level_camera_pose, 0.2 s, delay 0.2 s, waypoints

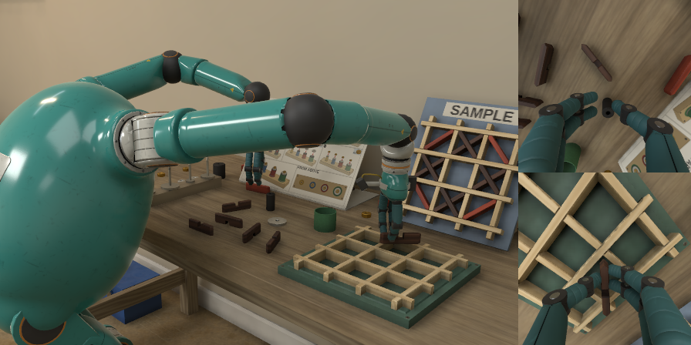R 295 469 1134, 1 100 5, -3 -5 100, 6, tips 0 -12 145, 12 11 146, -12 11 146. L -5 445 1471, 0 100 0, 25 0 97, 19, tips 0 19 145, 12 -18 146, -12 -18 146. Base. Camera 1320, 0 28 96, 100 0 0
R574617533501600505497495600006t500500500i500500500m500500500 L499611618500600500525500597019t500500500i500500500m500500500 B500500500

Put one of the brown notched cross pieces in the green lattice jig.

R574622533502600506497494600000t500524487i500482491m500480490
